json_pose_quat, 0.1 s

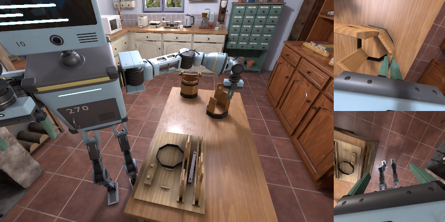R 417 -114 1185, 0 0 -100, 0 -100 0, 110. L 136 846 940, 0 0 -100, 51 86 0, 8. Base. Camera 836 159 1510, -75 26 -61, 34 94 -2
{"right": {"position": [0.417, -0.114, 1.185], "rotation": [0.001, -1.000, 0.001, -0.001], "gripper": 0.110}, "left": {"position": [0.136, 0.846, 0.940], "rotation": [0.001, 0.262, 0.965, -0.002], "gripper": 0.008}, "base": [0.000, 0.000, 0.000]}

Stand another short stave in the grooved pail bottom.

{"right": {"position": [0.417, -0.113, 1.185]}, "left": {"position": [0.136, 0.846, 0.939], "rotation": [0.001, 0.262, 0.965, -0.003], "gripper": 0.032}}
